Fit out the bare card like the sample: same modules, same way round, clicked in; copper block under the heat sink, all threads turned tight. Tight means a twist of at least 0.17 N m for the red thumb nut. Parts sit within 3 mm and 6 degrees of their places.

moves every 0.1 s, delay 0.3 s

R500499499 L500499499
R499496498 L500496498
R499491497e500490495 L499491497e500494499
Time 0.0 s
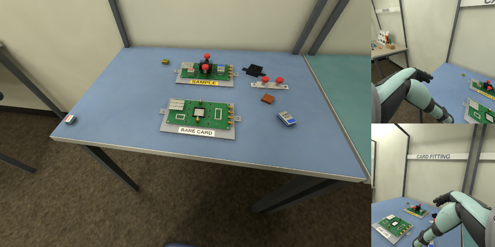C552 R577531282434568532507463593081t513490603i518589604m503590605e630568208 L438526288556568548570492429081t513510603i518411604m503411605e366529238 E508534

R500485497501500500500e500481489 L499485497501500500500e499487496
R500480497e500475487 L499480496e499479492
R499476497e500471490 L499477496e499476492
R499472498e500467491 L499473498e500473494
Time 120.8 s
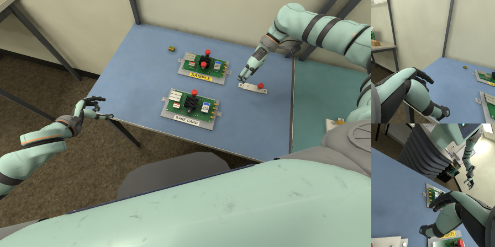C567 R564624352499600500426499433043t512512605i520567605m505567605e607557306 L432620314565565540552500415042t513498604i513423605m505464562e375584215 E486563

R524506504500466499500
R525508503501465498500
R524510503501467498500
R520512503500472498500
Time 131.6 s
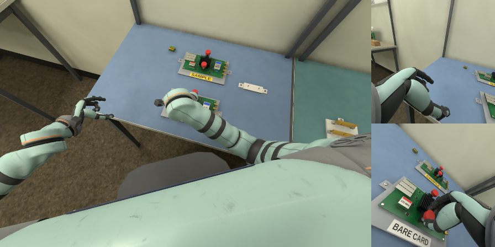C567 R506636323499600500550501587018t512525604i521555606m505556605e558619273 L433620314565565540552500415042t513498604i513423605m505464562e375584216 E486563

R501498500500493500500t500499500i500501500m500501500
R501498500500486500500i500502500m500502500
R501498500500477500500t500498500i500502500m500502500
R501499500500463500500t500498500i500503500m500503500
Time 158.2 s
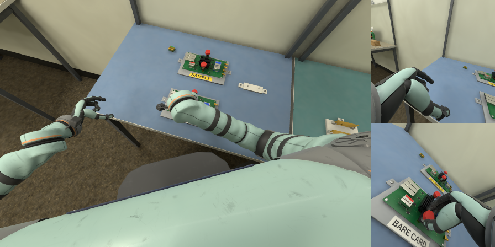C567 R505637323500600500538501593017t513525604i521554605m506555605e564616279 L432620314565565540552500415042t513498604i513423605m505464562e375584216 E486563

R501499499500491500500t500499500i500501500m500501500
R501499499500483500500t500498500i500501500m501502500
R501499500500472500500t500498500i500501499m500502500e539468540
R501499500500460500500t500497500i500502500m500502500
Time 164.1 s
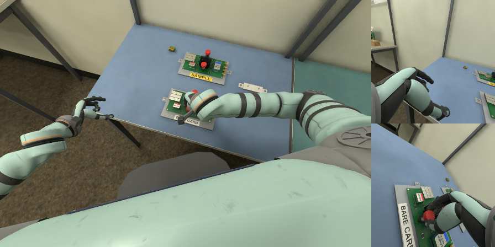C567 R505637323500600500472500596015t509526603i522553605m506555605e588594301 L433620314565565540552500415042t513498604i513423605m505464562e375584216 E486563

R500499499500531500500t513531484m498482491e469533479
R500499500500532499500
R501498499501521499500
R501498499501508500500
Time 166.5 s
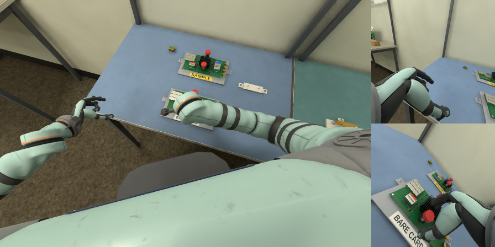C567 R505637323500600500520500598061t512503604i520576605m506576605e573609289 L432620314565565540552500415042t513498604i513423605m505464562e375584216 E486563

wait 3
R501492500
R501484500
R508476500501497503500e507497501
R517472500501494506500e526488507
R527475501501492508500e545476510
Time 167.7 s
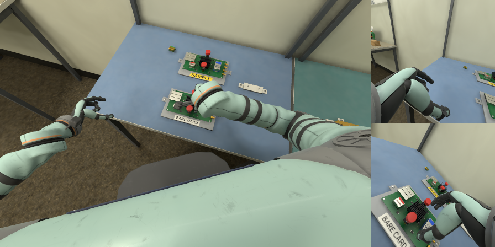C567 R514624324490599501510500599062t513502604i520577605m505577605e583605290 L433620314565565540552500415042t513498604i513423605m505464562e375585216 E486563

R534491503499488512500
R532493503499489511500
R529494502499490511500
R522495502498492509500
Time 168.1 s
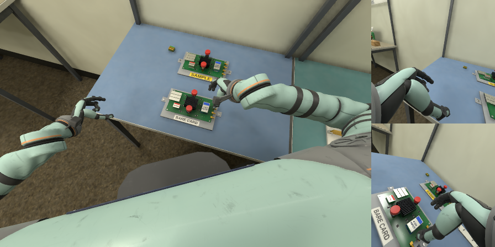C567 R530619325471596496490501599062t513502604i520577605m505577605e617578282 L432620314565565540552500415042t513498604i513423605m505464562e375584216 E486563

R515496501498495506500
R508497501499497504500
R503498500
hold
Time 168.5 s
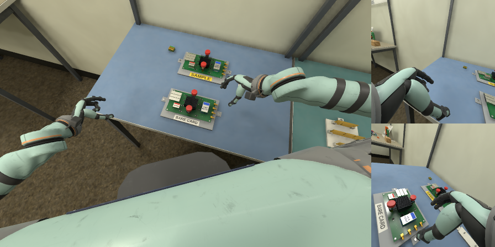C567 R540617326460591490478500597062t513502604i520577605m505577605e627560274 L432620314565565540552500415042t513498604i513423605m505464562e374584216 E486563

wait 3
R499498499
R498498499
R499498499
hold
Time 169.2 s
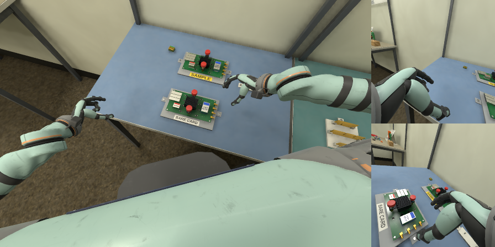C567 R541617326459590490477500597062t513502604i520577605m505577605e627558274 L432620314565565540552500415042t513498604i513423605m505464562e374584216 E486563

hold
hold
hold
hold
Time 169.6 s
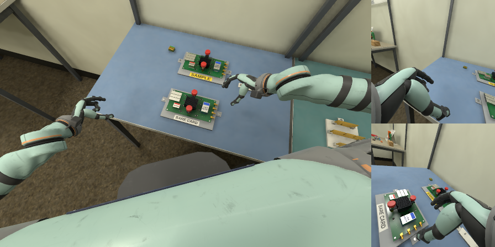C567 R540617326459590490477500597062t513502604i520577605m505577605e627558274 L432620314565565540552500415042t513498604i513423605m505464562e375584216 E486563

hold
hold
hold
hold
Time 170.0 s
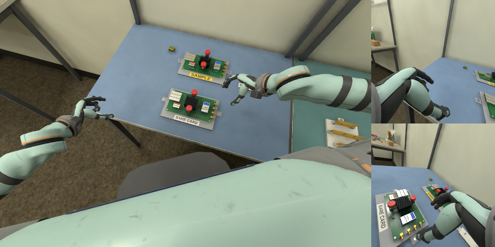C567 R540617326459590490477500597062t513502604i520577605m505577605e627558274 L432620314565565540552500415042t513498604i513423605m505464562e375584216 E486563

hold
hold
hold
hold
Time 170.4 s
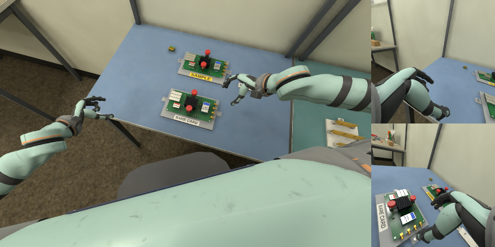C567 R540617326459590490477500597062t513502604i520577605m505577605e627558274 L432620314565565540552500415042t513498604i513423605m505464562e375584216 E486563

done
